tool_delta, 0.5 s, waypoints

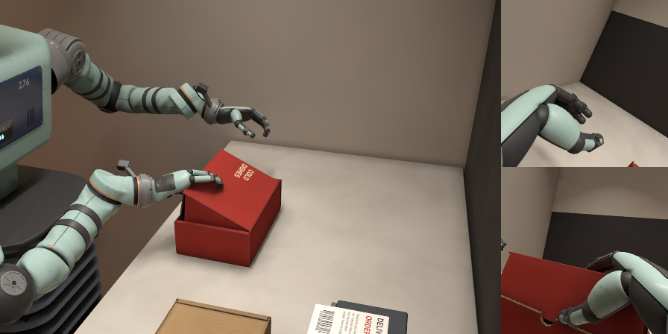R -98 561 1041, 60 58 56, 78 -57 -25, 62, tips 15 6 106, 18 77 106, 4 82 105. L 19 524 1261, 54 34 -77, -82 0 -57, 27, tips 13 -19 105, 18 -59 105, 3 -59 105. Base. Camera 1467, 0 44 90, 100 0 0

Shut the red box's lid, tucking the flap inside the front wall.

R500485501517499517506t500497500i499502501m499501500 L500500500500500500501t500500500i500500500m500500500 B500500500
